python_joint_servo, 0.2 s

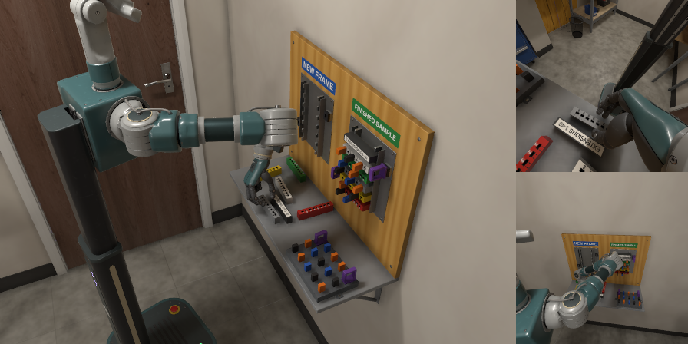R joints 91 37 -126 99 -79 81 73, 413 -210 957, 19 -38 -90, -96 10 -25, 28, tips 15 25 125, 23 68 125, 6 69 125, -10 40 66, -21 39 60. Torso joints 845. Base. Camera -281 -1131 1974, 46 64 -62, 80 -60 -3
arm.servo_j([1.588, 0.644, -2.193, 1.730, -1.386, 1.411, 1.272])
arm.gripper.move(0.028)
arm.move_thumb(0.015, 0.025, 0.125)
arm.move_index(0.023, 0.068, 0.125)
arm.move_middle(0.006, 0.069, 0.125)
arm.move_ring(-0.010, 0.040, 0.066)
arm.move_little(-0.021, 0.039, 0.060)
torso.move(0.845)
base.move(0.000, 0.000, 0.000)

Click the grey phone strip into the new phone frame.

arm.servo_j([1.539, 0.648, -2.167, 1.710, -1.420, 1.414, 1.272])
arm.gripper.move(0.029)
arm.move_thumb(0.015, 0.025, 0.124)
arm.move_index(0.023, 0.069, 0.125)
